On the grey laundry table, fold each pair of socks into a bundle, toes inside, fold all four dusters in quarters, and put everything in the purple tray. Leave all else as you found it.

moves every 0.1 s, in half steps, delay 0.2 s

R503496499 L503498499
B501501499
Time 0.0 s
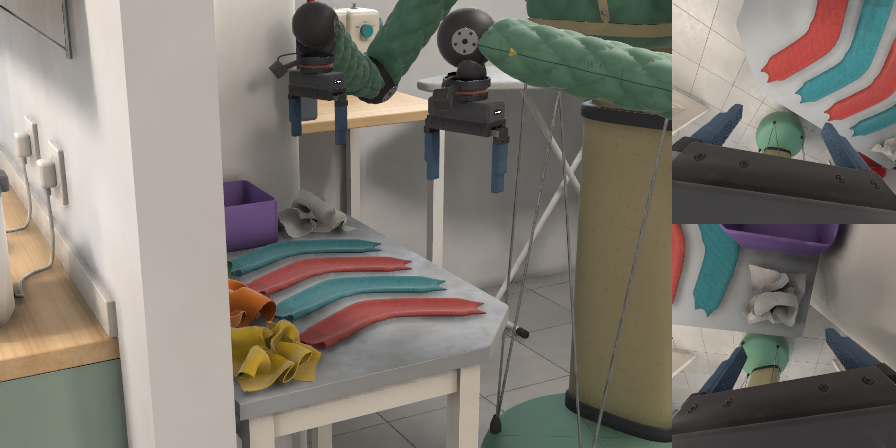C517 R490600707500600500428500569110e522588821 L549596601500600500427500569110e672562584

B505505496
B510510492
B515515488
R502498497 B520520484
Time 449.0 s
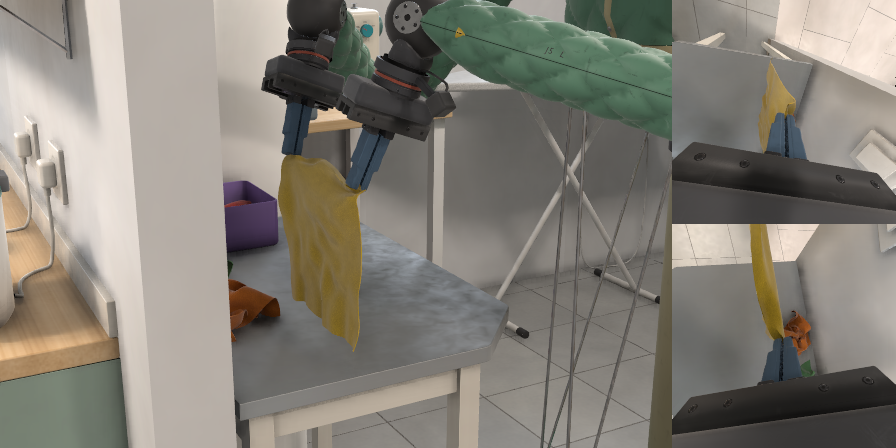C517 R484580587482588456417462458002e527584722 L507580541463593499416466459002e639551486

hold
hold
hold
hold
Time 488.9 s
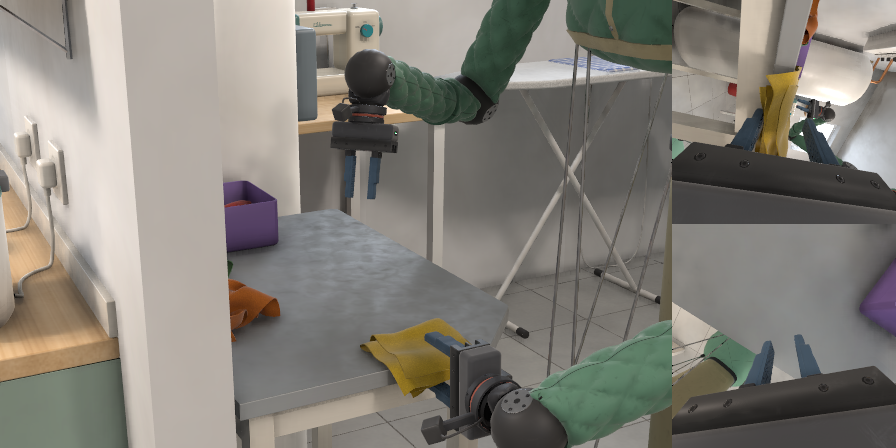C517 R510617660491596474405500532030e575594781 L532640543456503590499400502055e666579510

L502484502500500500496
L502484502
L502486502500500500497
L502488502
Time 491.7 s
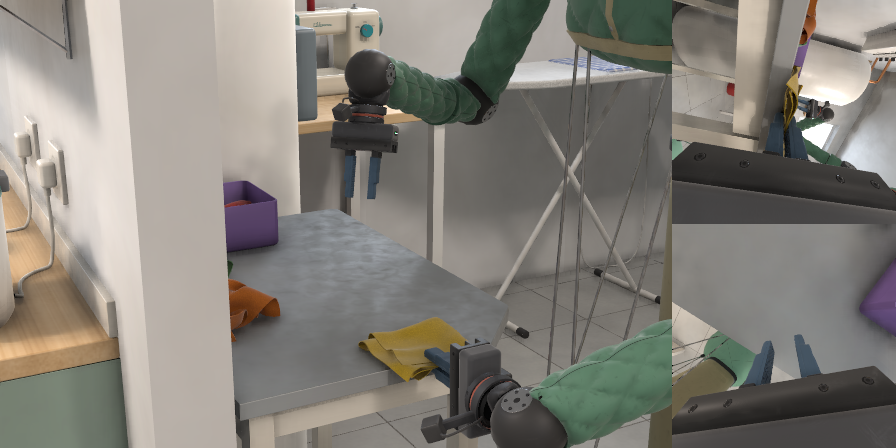C517 R510617660491596474405500532030e575594781 L532639543456502590499400502004e666578510

hold
L500490504490500496500
L500482506482500491500
L502474504480500491500
L502472506480500491500
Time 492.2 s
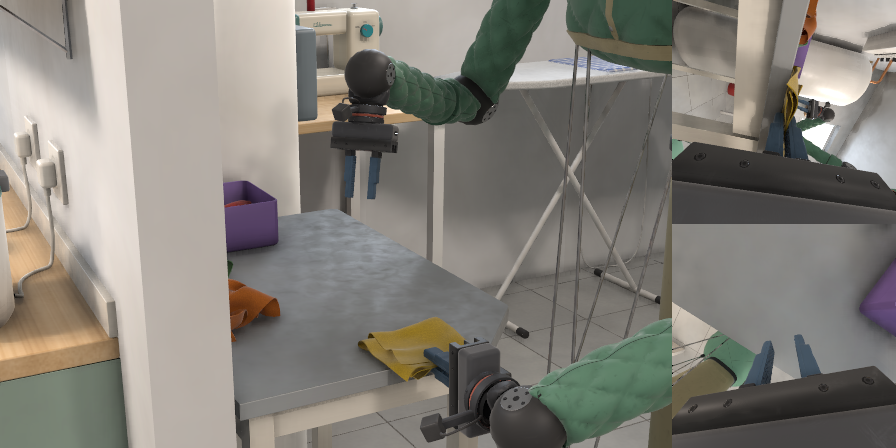C517 R510617660491596474405500532030e575594781 L532639544456505590498400504004e667577509

L500470506478500489500
L500468506480500489500
L500466506480500491500
L500466508478500491500
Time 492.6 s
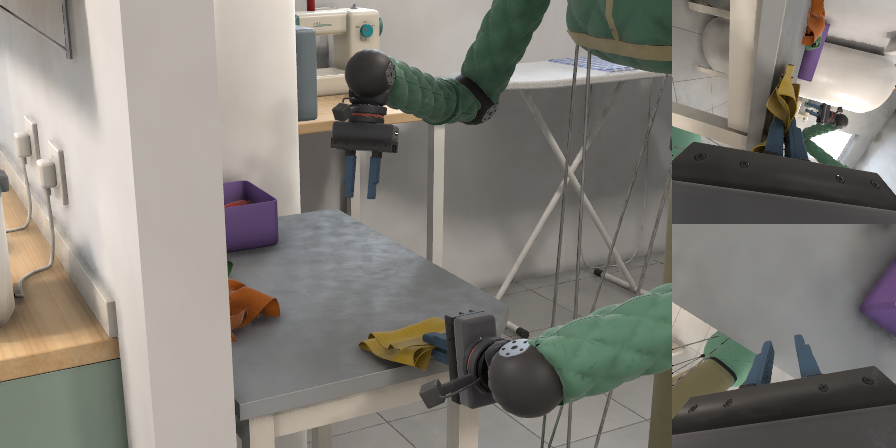C517 R510617660491596474405500532030e575594781 L531634545457521588490402519004e669569501

L496462510476502491500
L494460512472506489500e470440453
L492460514472510489500e462442455
L489456516472510489500
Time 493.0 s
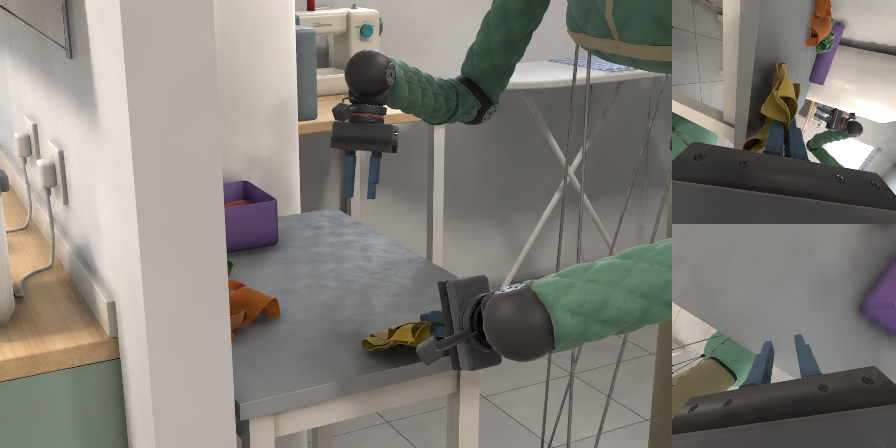C517 R510617660491596474405500532030e575594781 L531627546459538583484407534004e669558492

L487452520472510489500
L485450522472510491500
L485452522470510491500
L481450525470508489500
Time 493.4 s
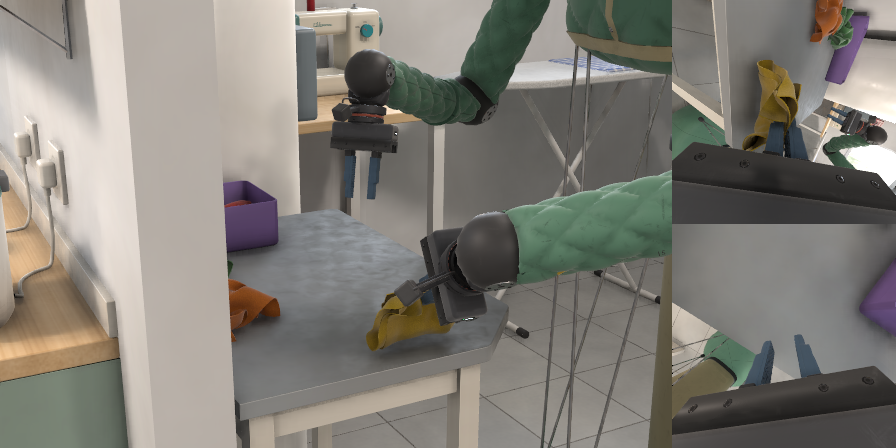C517 R510617660491596474405500532030e575594781 L528618549469557576480418553004e662545483

L479452527470508489500
L479456527472510489500
L477458529472510489500
L477462531472510491500
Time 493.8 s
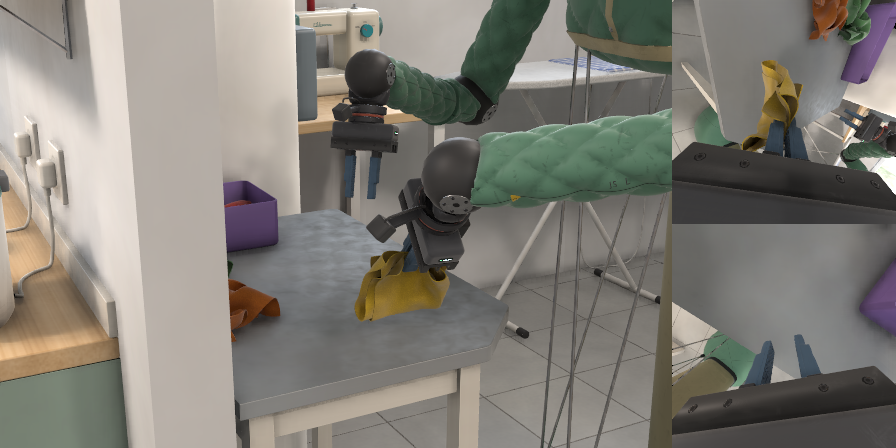C517 R510617660491596474405500532030e575594781 L524609554478574564478432570004e653540480

L477466535474516495500
L473466537476522499500
L471468541478526501500
L466468547478526501500
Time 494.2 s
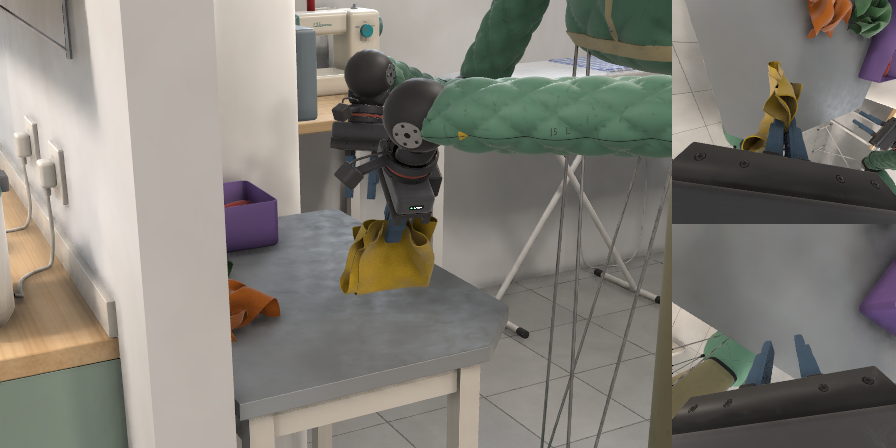C517 R510617660491596474405500532030e575594781 L519601560488586550482449584004e640541481

L462470553478526501500
L460470555478526503500
L458470557478526503500
L458472559478526501500
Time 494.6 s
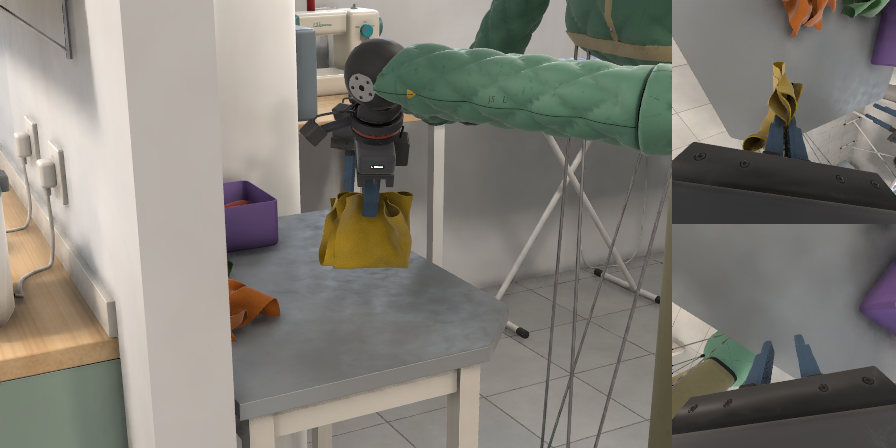C517 R510617660491596474405500532030e575594781 L511595569495593537499463593004e622545485

L456474561478526501500
L456476563478526503500
L454480562478526503500e394492550
L454482562476526503500
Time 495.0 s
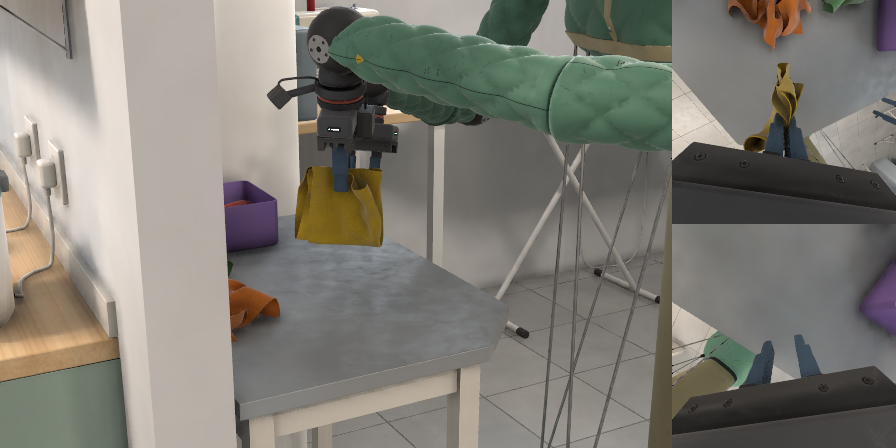C517 R510617660491596474405500532030e575594781 L501590582500598522518479596004e601547493

L452484562476526503500
L454490560478526503500
L452492558482524505500
L452492560486524510500
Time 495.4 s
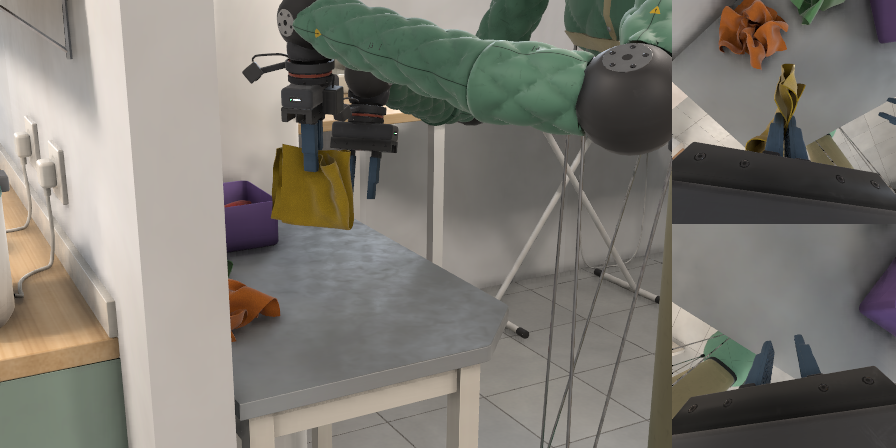C517 R510617660491596474405500532030e575594781 L492587593500600507535493594004e580545504

L450494560490522512500
L448496560490522512500
L444494564488522512500
L442494566488522512500
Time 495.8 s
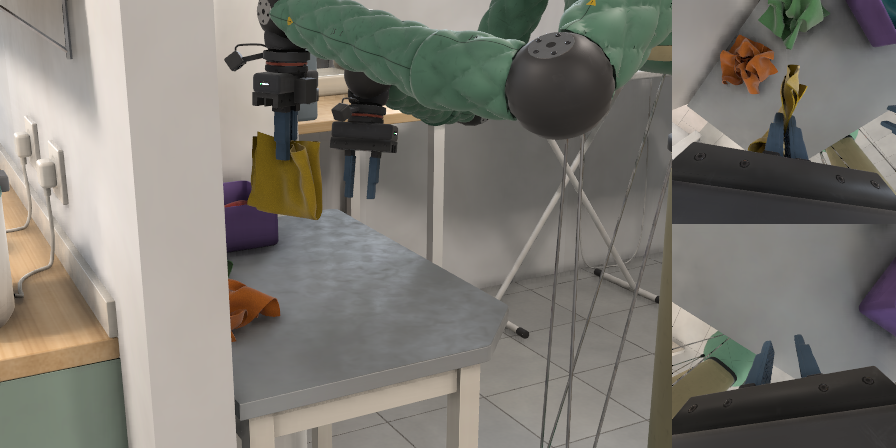C517 R510617660491596474405500532030e575594781 L480586608495600494552508585004e565543516

L442494564488522512500e436478564
L442496562488522514500
L442494562488522514500
L444496560490522512500
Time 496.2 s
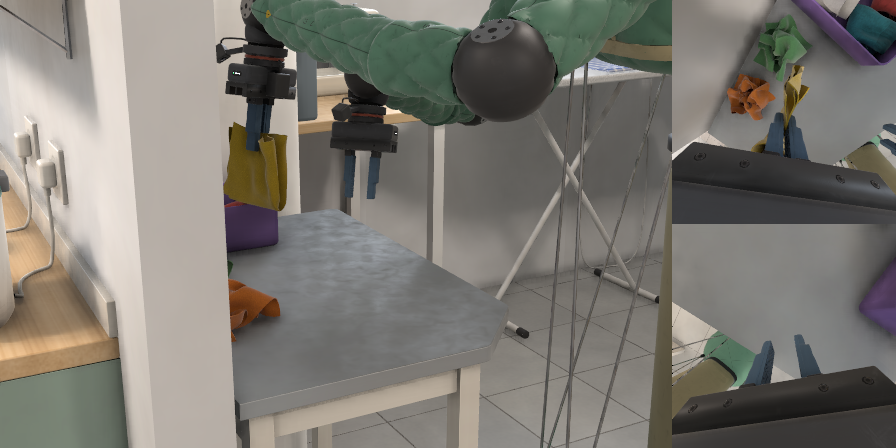C517 R510617660491596474405500532030e575594781 L467585622486598487564519574004e551540529

L444494558490522512500
L448496554490522512500
L448494552488522512500
L454498544488520512500e464478555
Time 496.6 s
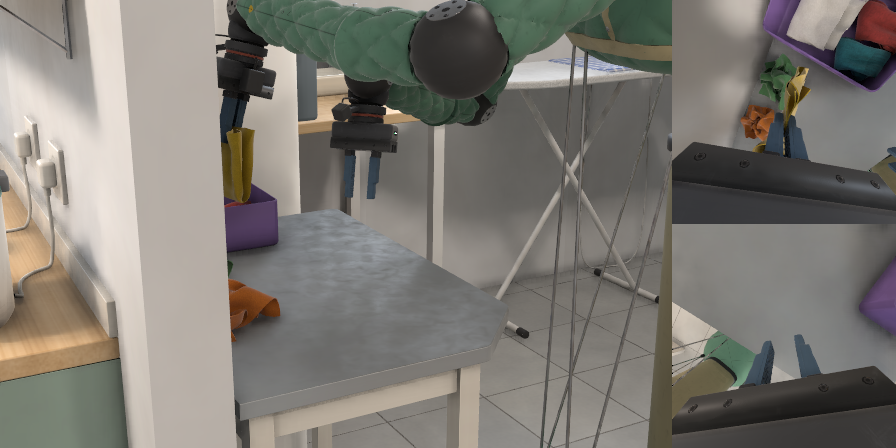C517 R510617660491596474405500532030e575594781 L454585635475595481573531561004e540536542

L471496529494514508500
L492496508
hold
hold
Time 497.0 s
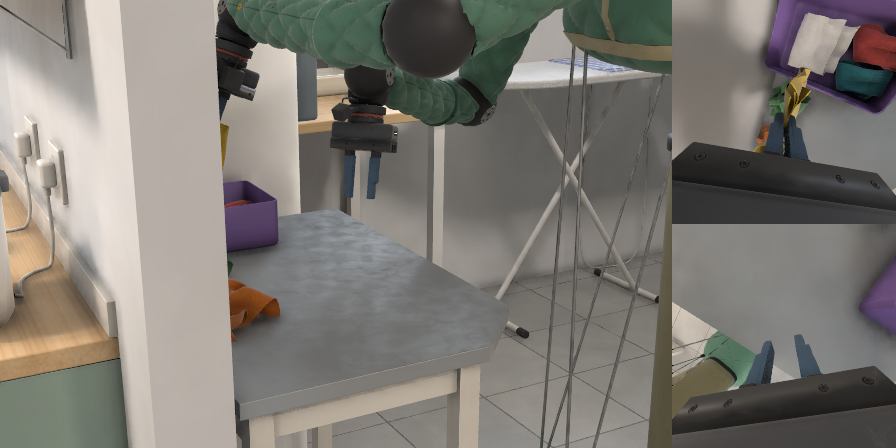C517 R510617660491596474405500532030e575594781 L444585645466591478578541548004e534531552

hold
hold
L504498498
hold
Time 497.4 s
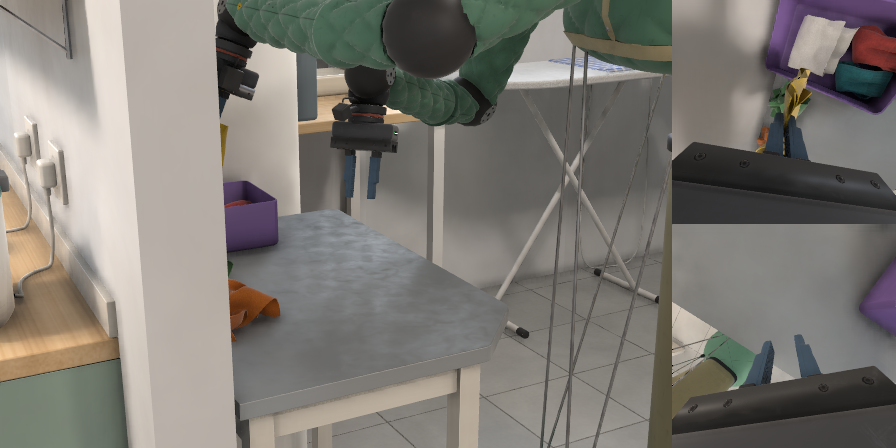C517 R510617660491596474405500532030e575594781 L444585645466591479578540548004e534531552

hold
hold
L481498517498502506500
L457502539496504508500
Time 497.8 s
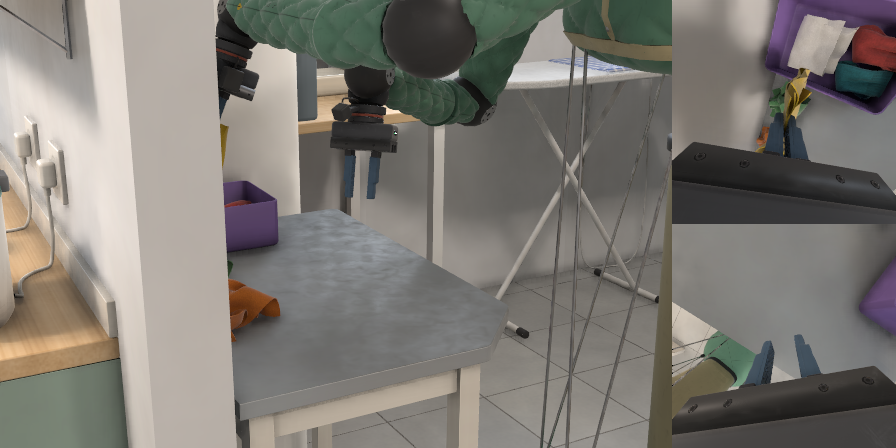C517 R510617660491596474405500532030e575594781 L444585645466592478578540548004e534532552

L444504550494506510500
L442506550494506510500
L444508546494506512500
L447508542496506512500e478492571
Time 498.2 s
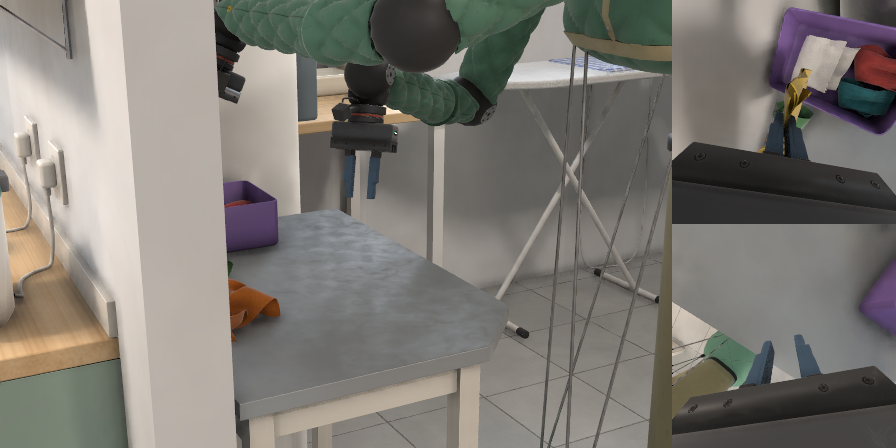C517 R510617660491596474405500532030e575594781 L434587653461589477577546544004e530531561

L453510536496506512500e482494567
L459514529496506510500e486498562
L469516519496506510500
L476518513496504510500
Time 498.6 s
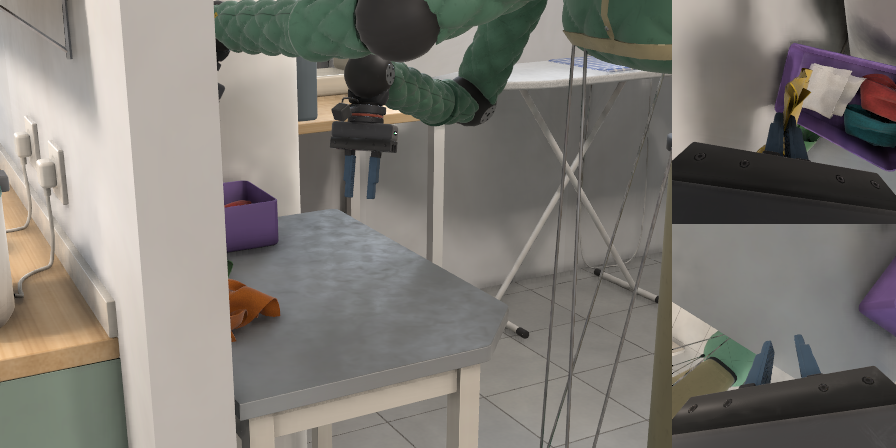C517 R510617660491596474405500532030e575594781 L423590661454585475575553539004e526529574

L486522504496502508500
L492528500
L496532496
L498538496
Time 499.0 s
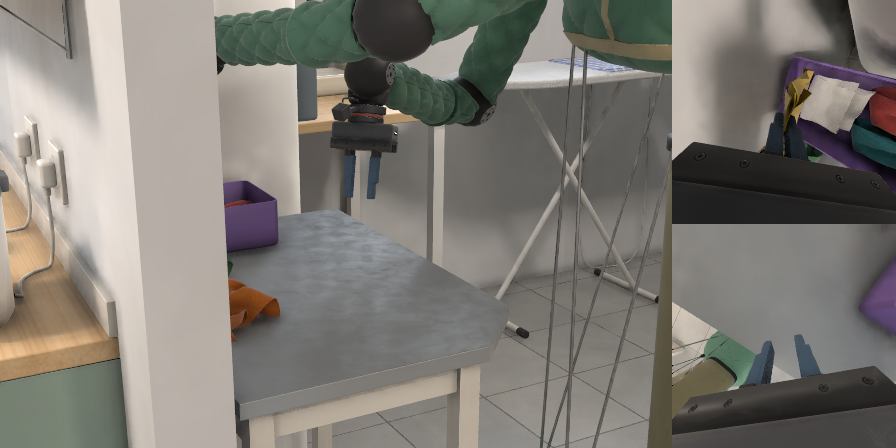C517 R510617660491596474405500532030e575594781 L418595664449582474573558536004e525530580

L496542496500500502500
L498540498
L500532498
L500522498500502502500
